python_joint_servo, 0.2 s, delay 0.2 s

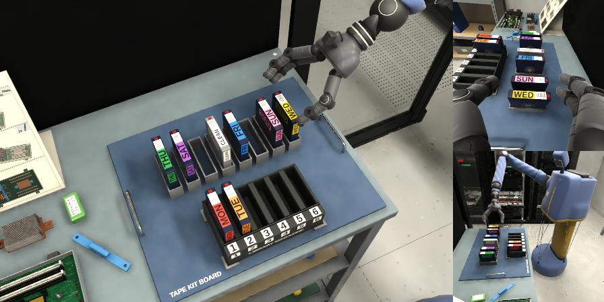R joints 119 22 -130 110 1 3 -163, 764 202 160, 19 81 -56, 97 -23 0, 118, tips 0 -71 177, 15 70 178, -15 70 178. Torso joints 599. Base. Camera 322 666 900, 46 -30 -84, -60 -80 -4
arm.servo_j([2.074, 0.380, -2.274, 1.925, 0.015, 0.052, -2.853])
arm.gripper.move(0.118)
arm.move_thumb(0.000, -0.071, 0.177)
arm.move_index(0.015, 0.070, 0.178)
arm.move_middle(-0.015, 0.070, 0.178)
torso.move(0.599)
base.move(0.000, 0.000, 0.000)

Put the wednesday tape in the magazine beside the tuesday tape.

arm.servo_j([2.068, 0.391, -2.283, 1.920, 0.016, 0.063, -2.868])
arm.gripper.move(0.119)
arm.move_thumb(0.000, -0.071, 0.176)
base.move(0.000, 0.000, -0.001)
